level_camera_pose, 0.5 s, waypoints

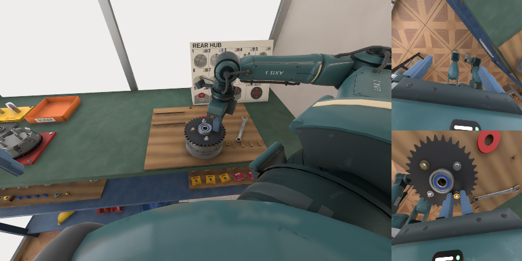R 78 368 372, 0 100 0, 45 0 89, 18. L -353 222 86, 0 100 0, 79 0 62, 110. Base. Head -38 47. Camera 483, 0 73 69, 100 0 0
R520592343500600500545500589018 L412556271500600500579500562110 B500500500 E500500

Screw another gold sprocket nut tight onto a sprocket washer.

R520592343500600500545500590001 E501500
